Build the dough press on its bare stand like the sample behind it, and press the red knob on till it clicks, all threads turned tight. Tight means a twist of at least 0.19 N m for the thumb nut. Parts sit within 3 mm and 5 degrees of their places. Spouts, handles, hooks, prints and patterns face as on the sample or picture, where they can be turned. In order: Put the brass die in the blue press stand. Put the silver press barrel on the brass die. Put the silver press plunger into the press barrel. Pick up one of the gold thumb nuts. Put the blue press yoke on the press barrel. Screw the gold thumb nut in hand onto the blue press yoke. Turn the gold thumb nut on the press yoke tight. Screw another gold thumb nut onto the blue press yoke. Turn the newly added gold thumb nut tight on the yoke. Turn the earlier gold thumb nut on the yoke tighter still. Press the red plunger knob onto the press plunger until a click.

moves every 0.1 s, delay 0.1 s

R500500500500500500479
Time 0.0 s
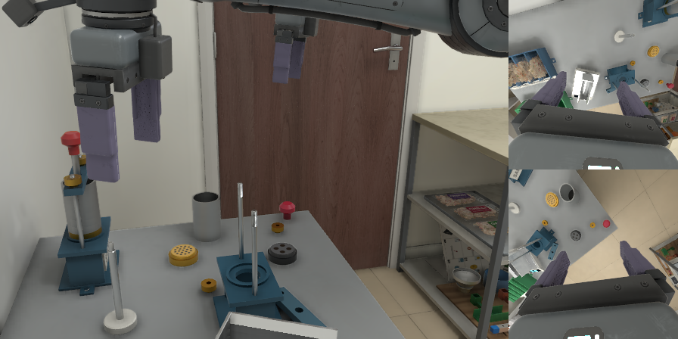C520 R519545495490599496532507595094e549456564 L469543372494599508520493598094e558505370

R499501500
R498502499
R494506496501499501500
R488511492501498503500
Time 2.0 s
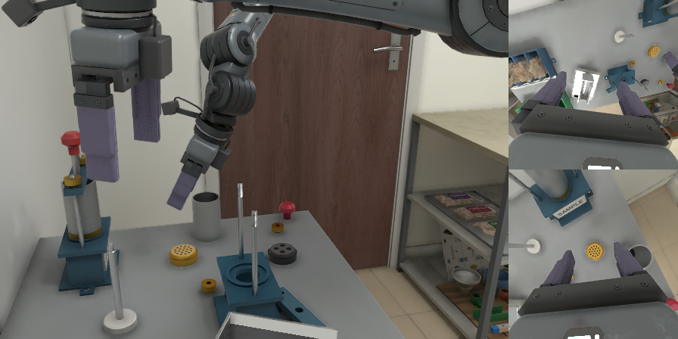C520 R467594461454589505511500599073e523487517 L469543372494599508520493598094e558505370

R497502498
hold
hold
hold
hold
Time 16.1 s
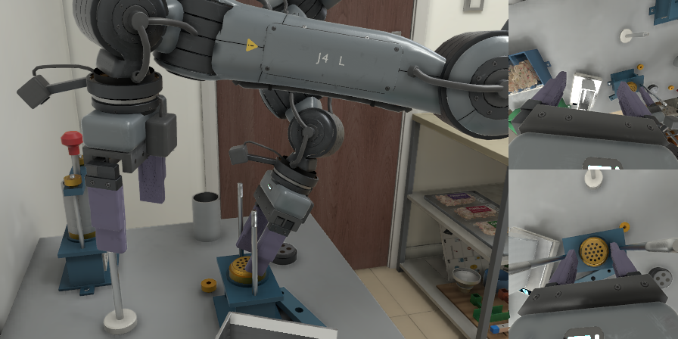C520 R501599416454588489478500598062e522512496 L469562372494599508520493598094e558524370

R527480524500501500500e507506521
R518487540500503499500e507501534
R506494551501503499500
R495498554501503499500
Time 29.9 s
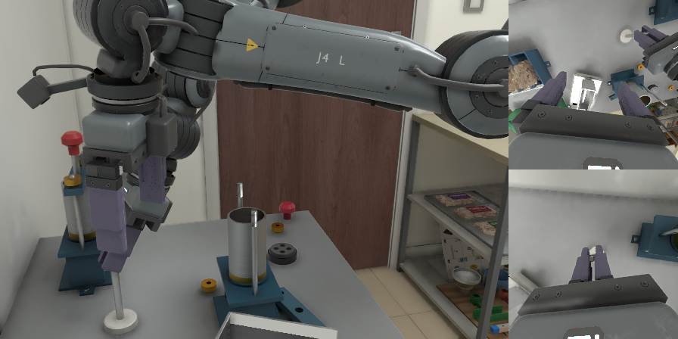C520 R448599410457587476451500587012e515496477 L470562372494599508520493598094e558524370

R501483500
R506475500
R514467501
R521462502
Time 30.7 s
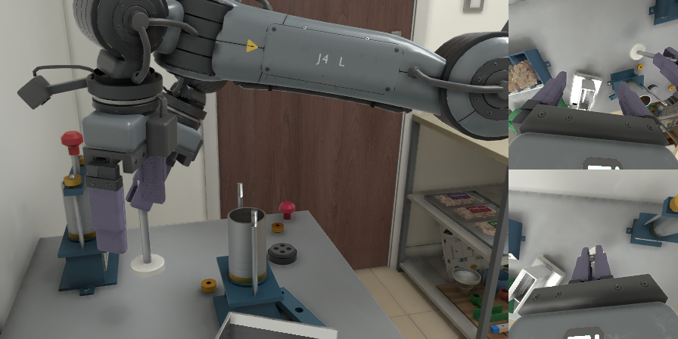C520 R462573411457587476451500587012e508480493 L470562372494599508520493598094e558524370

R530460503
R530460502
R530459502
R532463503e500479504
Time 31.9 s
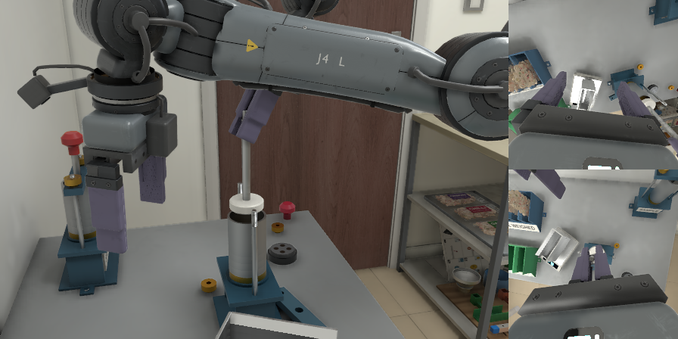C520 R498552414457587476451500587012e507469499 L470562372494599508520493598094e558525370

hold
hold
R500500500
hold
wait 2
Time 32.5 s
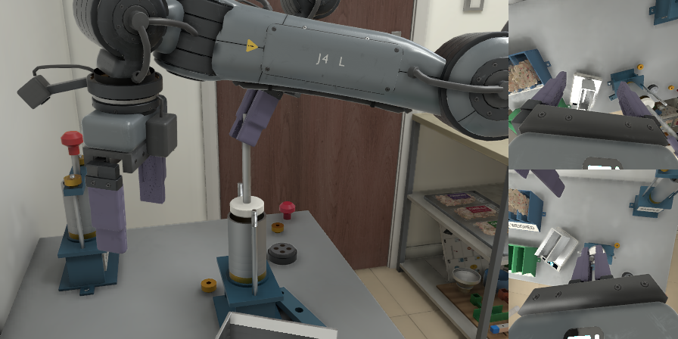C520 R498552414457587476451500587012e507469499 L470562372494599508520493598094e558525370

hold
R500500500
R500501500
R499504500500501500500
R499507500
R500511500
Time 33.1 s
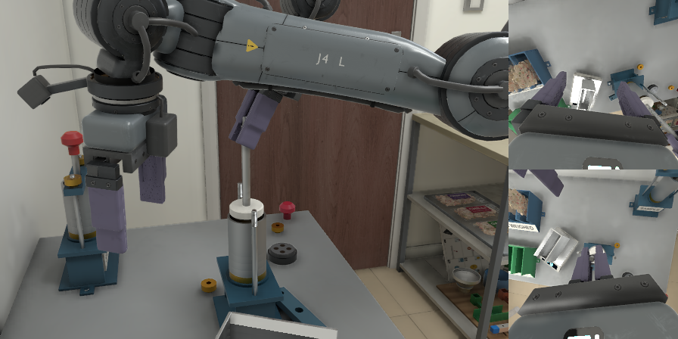C520 R498554414457587476451500587012e507470498 L470562372494599508520493598094e558525370

R501516500
R501522500
R500526499
R500529500
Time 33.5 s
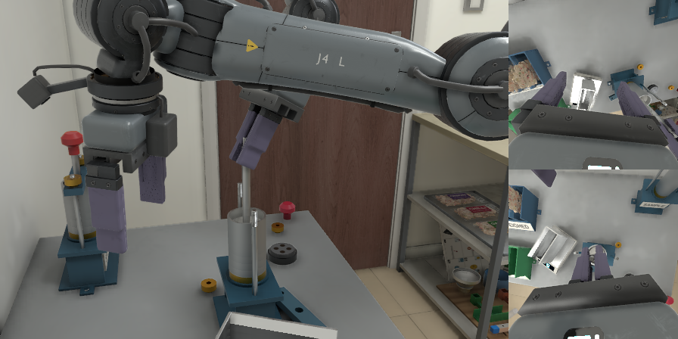C520 R498564414457587476451500587012e508476498 L470562372494599508520493598094e558525370

R500528500
R500521500
R500515500e501506500
R500508500e500501499
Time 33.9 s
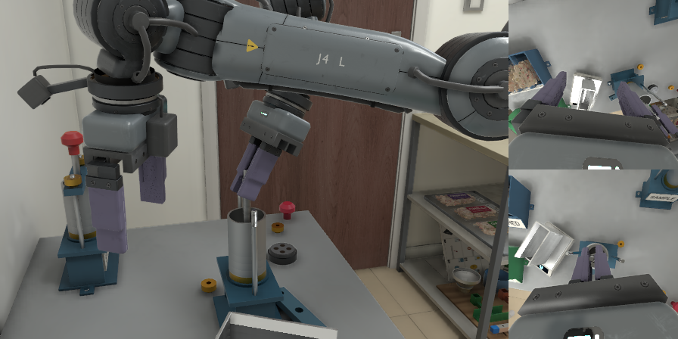C520 R498574414457587476451500587012e509482498 L470562372494599508520493598094e558524370

R500503500
R500501500
hold
hold
R500501500500500500532
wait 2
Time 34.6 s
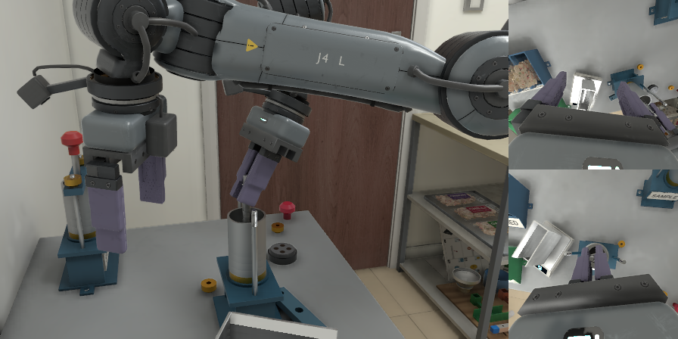C520 R498575414457587476451500587012e509482498 L469562372494599508520493598094e558524370

hold
hold
hold
R500499500
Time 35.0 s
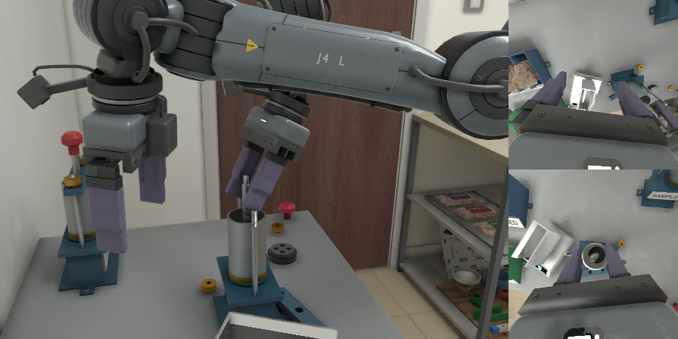C520 R498575414457587476451500587044e509482498 L470562372494599508520493598094e558524370

R500497500
R500491501
R500482501
R499474501500502499500
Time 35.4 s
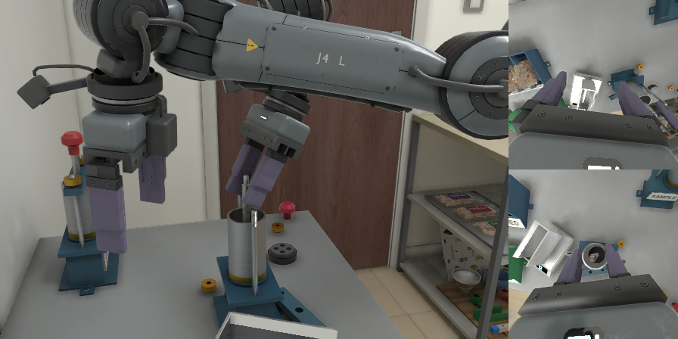C520 R498572414457587476451500587044e509480498 L470562372494599508520493598094e558524370

R496469504500505498500
R493472507500509496500
R491479510499514493500
R490487512499516492500
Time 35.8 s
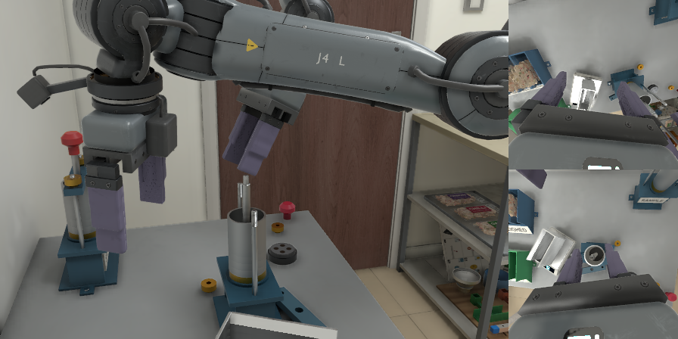C520 R496561416458588479458502591044e508475499 L469562372494599508520493598094e558524370

R489495512500517492500
R490505512500517492500
R491514511500517492500
R491519511500517492500e501508497
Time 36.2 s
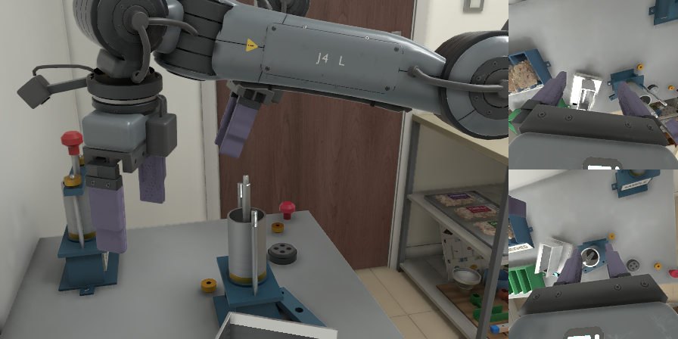C520 R491559422466593489487507599044e508475500 L469562372494599508520493598094e558524370

R492520510499517492500e501508499
R492521511499517492500
R492521512499517492500
R491521510499517492500
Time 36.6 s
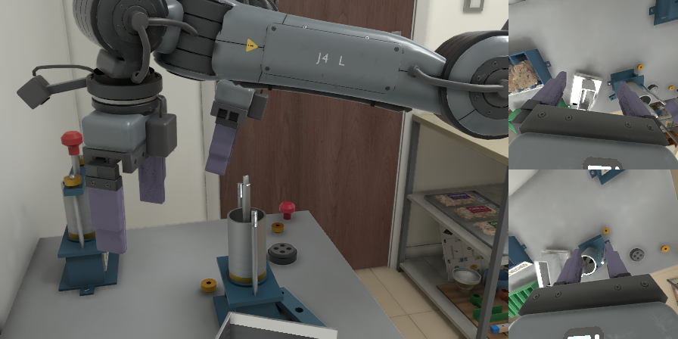C520 R488567426475597495511508599044e508478499 L470562372494599508520493598094e558524370

R491521510500517492500
R492521510500517492500
R492520510499517492500
R493520509499517492500
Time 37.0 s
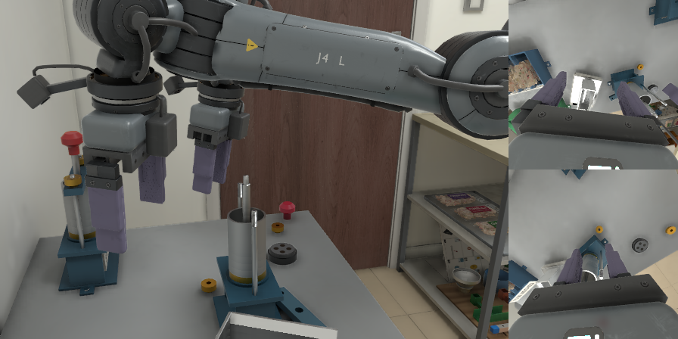C520 R484577431487599499538506592044e510483498 L469562372494599508520493598094e558524370

R494521507499516493500
R495524505499513494500
R496529505500509496500
R498534502500505498500
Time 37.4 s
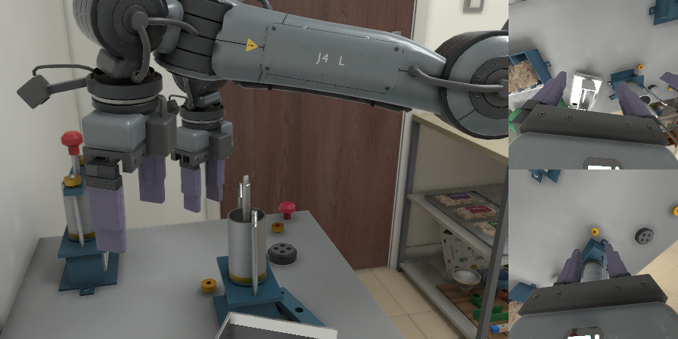C520 R481587435498600500559501580044e511489496 L469562372494599508520493598094e558524370

R501538499
R503539498
R502538498
R502534498
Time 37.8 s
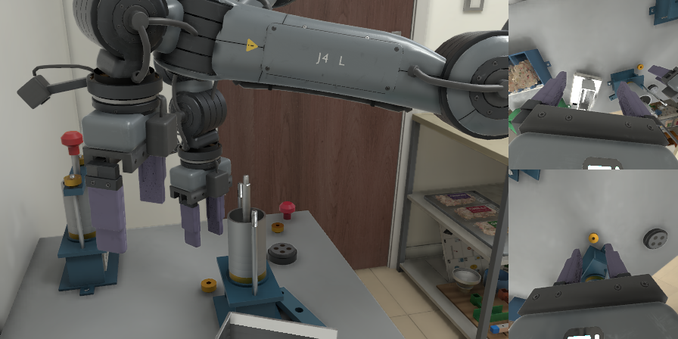C520 R481603435500600500563500578044e514498490 L470562372494599508520493598094e558524370

R502527497
R501519498
R501510499
R500504500
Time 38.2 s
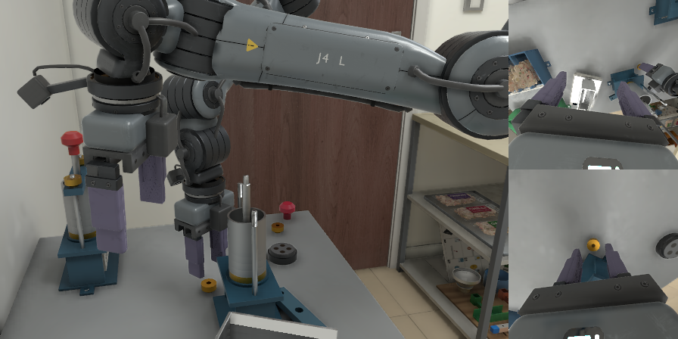C520 R482616434500600500563500578044e518505483 L470562372494599508520493598094e558524370

hold
hold
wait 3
R500501500
R500504500
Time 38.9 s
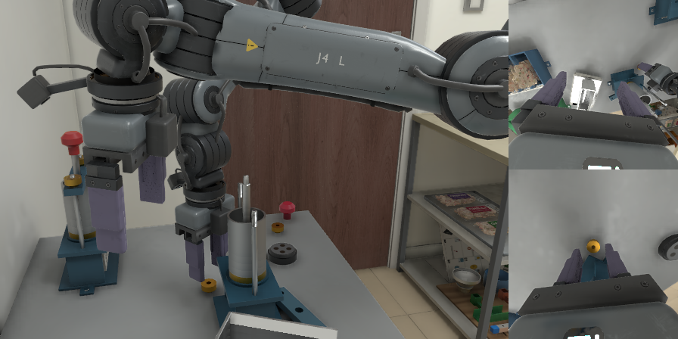C520 R482617434500600500563500578044e518505483 L469562372494599508520493598094e558524370

R500509500
R500513500
R500515499
R500514499
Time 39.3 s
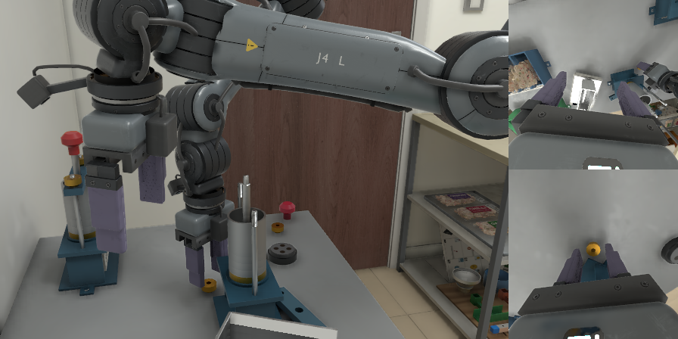C520 R482621434500600500563500578044e521508479 L470562372494599508520493598094e558524370

R500510500
R500505500
hold
R500500500
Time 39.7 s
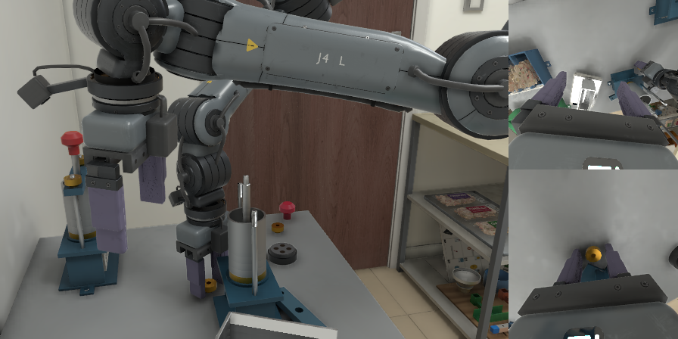C520 R482625434500600500563500578044e522510476 L469562372494599508520493598094e558524370

hold
hold
R500500500500500500474
hold
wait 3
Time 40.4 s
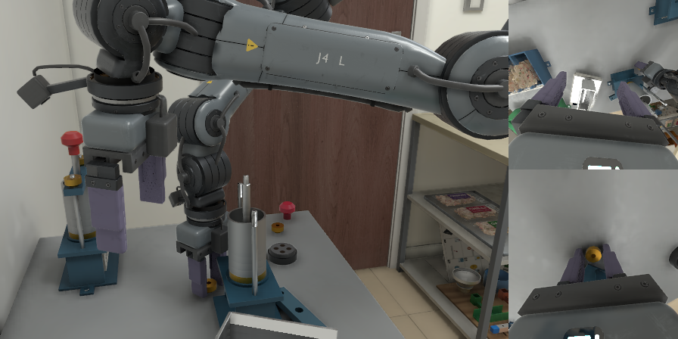C520 R482625434500600500563500578027e522510476 L470562372494599508520493598094e558524370

hold
R500499500
R500497500
R499492500
R498484501
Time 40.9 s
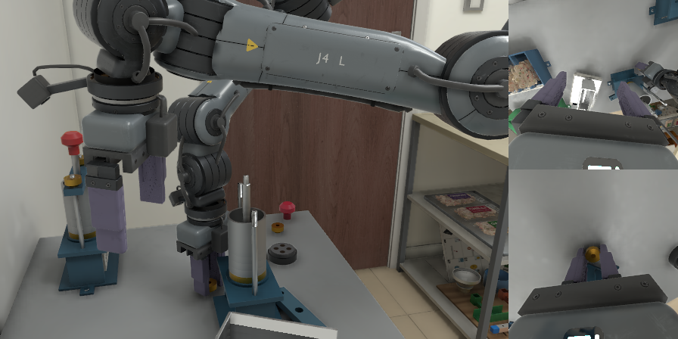C520 R482625434500600500563500578027e522509477 L470562372494599508520493598094e558524370

R495476504500497500500
R493470509500492499500e486479519
R489466513500488499500e485474520
R485464516500485500500
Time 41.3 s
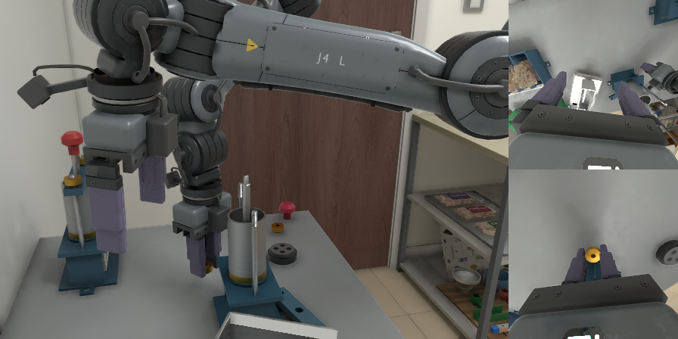C520 R480614436500600500558500581027e517503484 L470562372494599508520493598094e558524370

R486462518500483500500
R489462519501482500500
R494462518501482500500
R500463516500482499500
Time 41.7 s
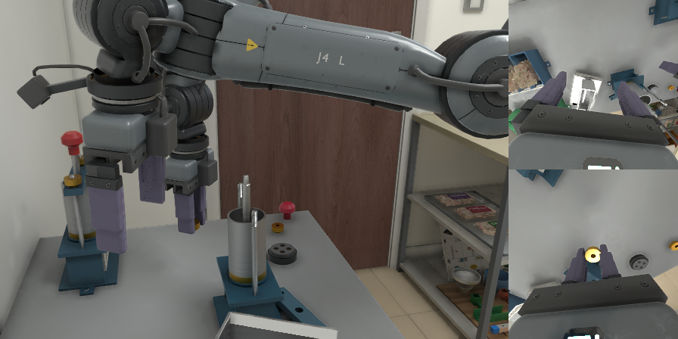C520 R474596444499600500532500595027e511488498 L469562372494599508520493598094e558524370

R505463516500482499500
R511462516500483500500
R515464514500483500500
R517467513500484499500
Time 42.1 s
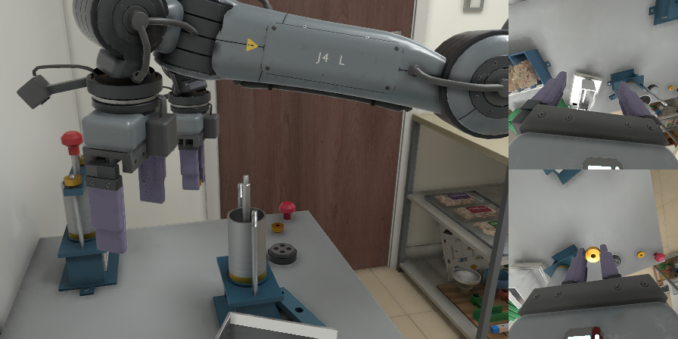C520 R477581451499600500509500600027e510479508 L469562372494599508520493598094e558524370

R515472511500487499500
R511478508500490499500
R507486506500493500500
R504493503500497500500
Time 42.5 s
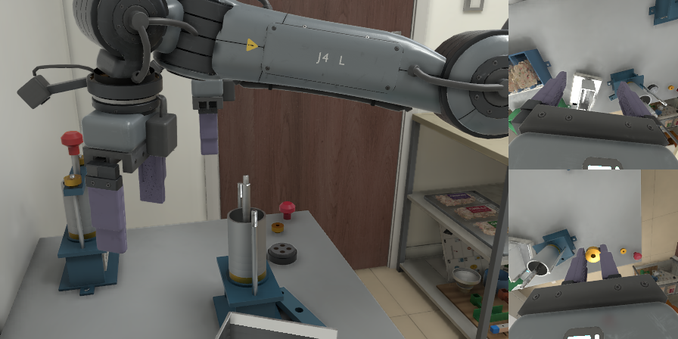C520 R483567456500600500486500599027e512471518 L470562372494599508520493598094e558524370

R501497501
R500499500
hold
hold
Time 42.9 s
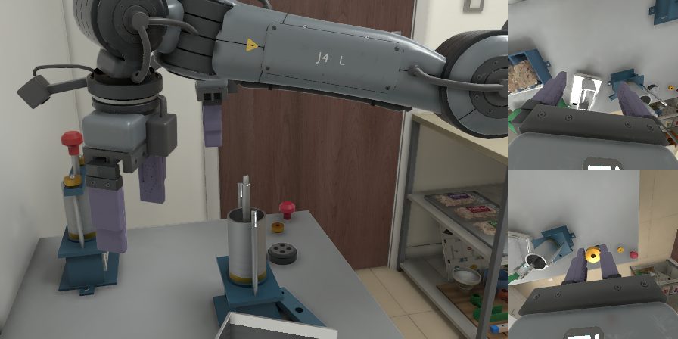C520 R484566456500600500485500599027e512471519 L470562372494599508520493598094e558524370

hold
hold
L499499499499502500500
L498498498498505501500
R500500500500499500500 L497498497498508502500
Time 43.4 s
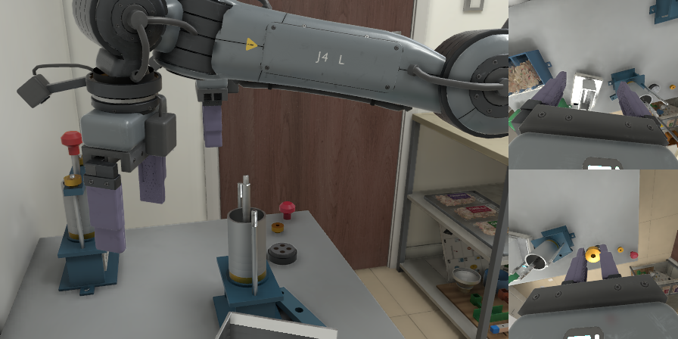C520 R484566456500600500485500599027e512471519 L469562371494600507524495597094e558524370

L497497496497511503500
L496495495495514504500
L494494494493518504500
L493493493492521504500
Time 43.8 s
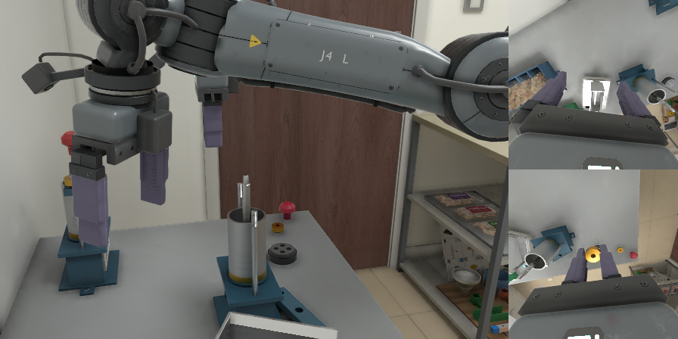C520 R484566456500600500484500599027e512471519 L468560370490599503541502591094e558525369

L492492494491524504500
L491491493490527504500
L490489493489530505500
L489488494487533504500
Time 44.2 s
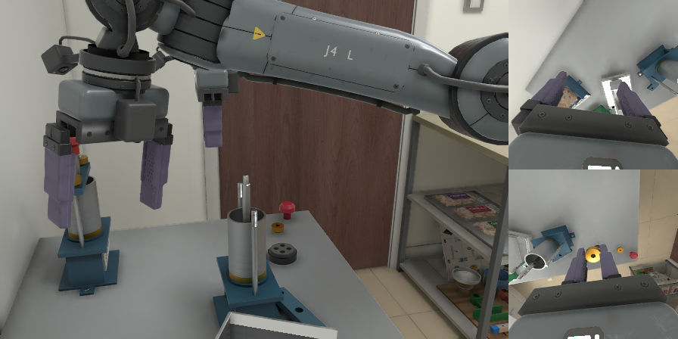C520 R484566457500600500484500599027e512471519 L464556367483598493572517567094e559525366

L489488496485535504500
L489486497483537503500
L489485498481540502500
L488484500480542502500
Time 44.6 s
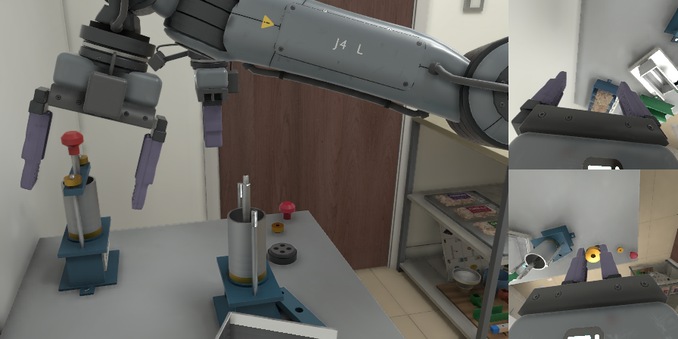C520 R484566457500600500484500599027e512471519 L459550365471594482594532512094e560525362

L489484503478543501500
L491484506476544500500
L492485509474546499500
L493486511472546498500e504501488
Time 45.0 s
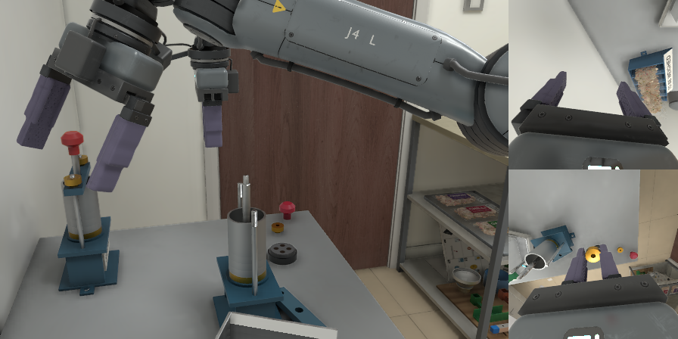C520 R484566456500600500484500599027e512471519 L454542367452584475571519432094e561525355

Re499496498 L495487514470547498500e505502489
R500499500 L498489519469548497500
L501492521467548496500
L503494522465547496500
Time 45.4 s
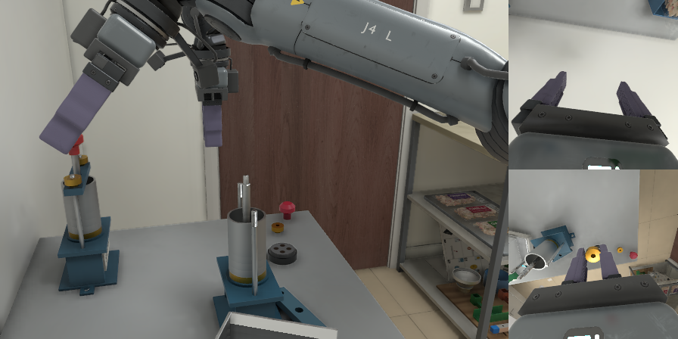C520 R484566456500600500484500599027e512470518 L453537374439576476514481403094e563526351

L506497524465547496500e505500487
L510500525464547496500e507502489
L514503527464546496500e507501488
L517506526464546496500e506499487
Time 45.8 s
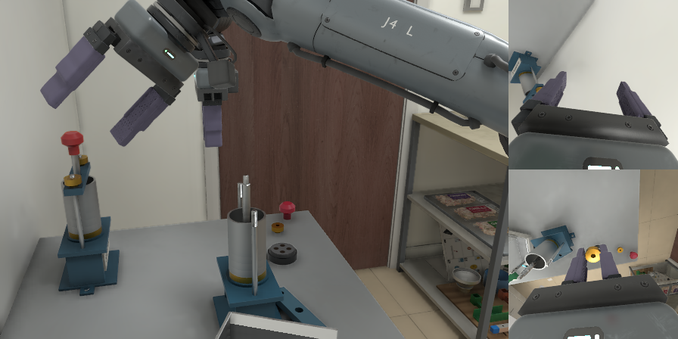C520 R484566456500600500484500599027e512470518 L457537387428568487445432451094e566525344

L520509525464546497500e507499487
L523512524464545497500e507499487
L527514524465544498500e506498487
L529516522467544498500e507498486
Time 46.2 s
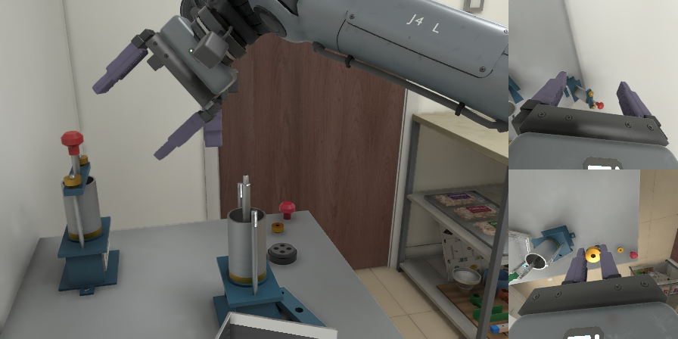C520 R484566456500600500484500599027e512470518 L466541396426567499435429527094e568525339

L532518519469543498500e508498486
L535519517471542499500e508497486
L537521515473541499500e507497485
L539521512475539499500e507496486
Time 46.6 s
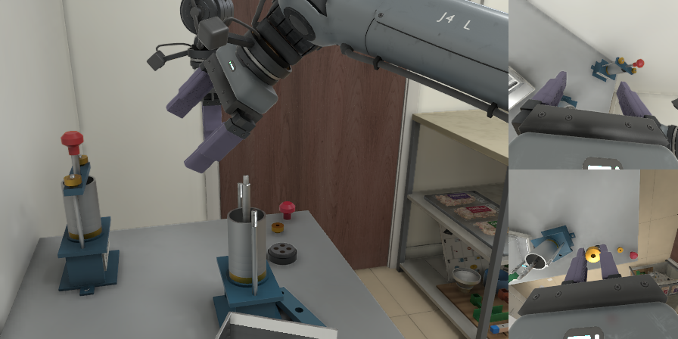C520 R484566456500600500484500599027e512470518 L481549405431571515475458587094e571523332

L540521509477537499500e507495485
L540521506480536499500e508495486
L540520504482534499500e508495486
L540519501484532498500e507495487
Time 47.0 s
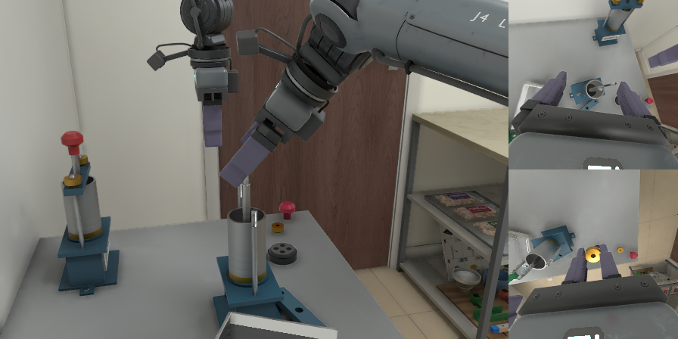C520 R484566456500600500484500599027e512470518 L499558408443578525529491595094e575521325

L538517499487529498500
L535515498489526498500
L532513498491523498500
L528511497493520498500
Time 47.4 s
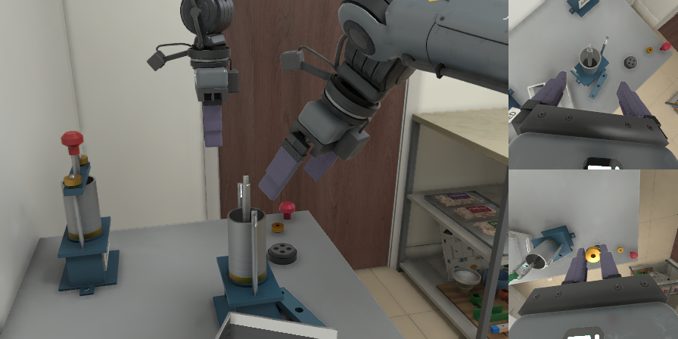C520 R484566456500600500484500599027e512470518 L516566408458585531567507574094e578519320

L525509497494517498500
L520507496495514498500
L515505497496510499500
L510503498498506499500
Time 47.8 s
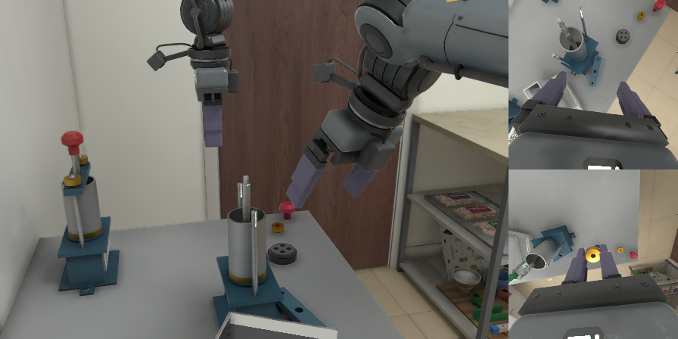C520 R484566456500600500484500599027e512470518 L527570406467589532583511554094e580517316

L506502499499504499500
hold
hold
L500502502500499500460
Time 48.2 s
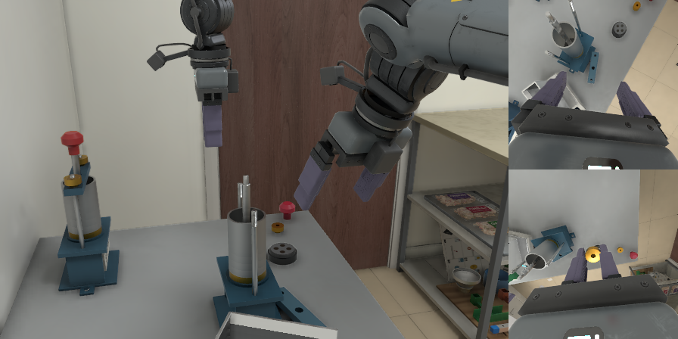C520 R484566456500600500484500599027e512470518 L529570406470590532586511550094e580516316

L500505503500499500460
L502513507500500500460
L503522511
L502532515500500500460
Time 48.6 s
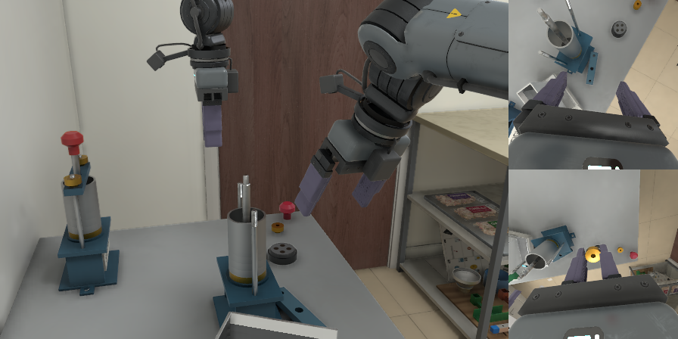C520 R484566456500600500484500599027e512470518 L529576409470590532586511550077e581519318

L500542517501500500464
L497549513
L493551508
L487549501
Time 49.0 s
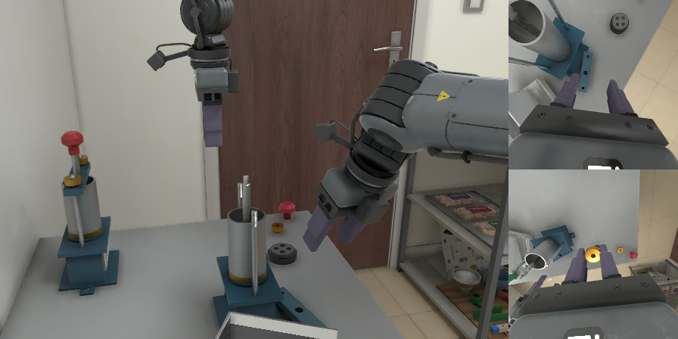C520 R484566456500600500484500599027e512470518 L529594414470590533586510550054e585525322

L484545496500499501500
L485536494
L488526494
L492515495
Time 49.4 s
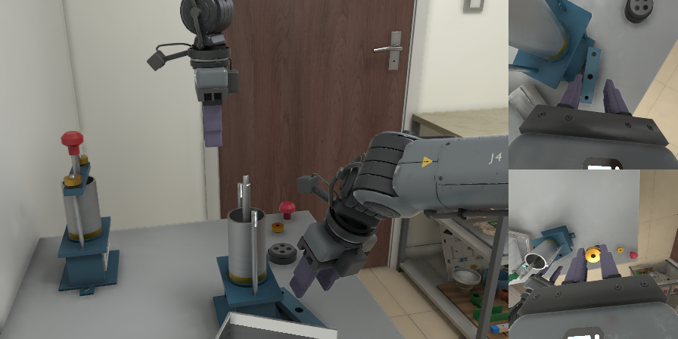C520 R484566456500600500484500599027e512470518 L522612413470590532586511551041e585529327

L496507497
hold
hold
hold
hold
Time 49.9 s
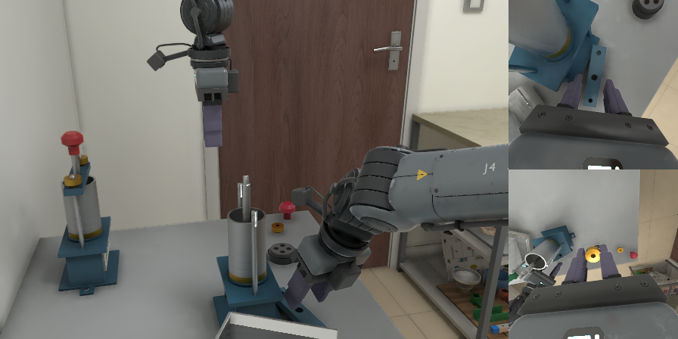C520 R484566456500600500484500599027e512470518 L521615412469589532585511551041e584529328

hold
L500502500
L500504500
L500508500
L500512500
L500514500
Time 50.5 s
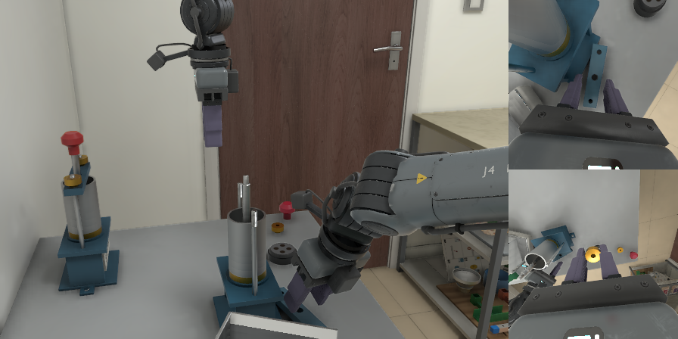C520 R484566456500600500484500599027e512470518 L521617412469589532585511551041e584529329

L501513500
L500509500e503504505
L500505500e502504503
Le500502501
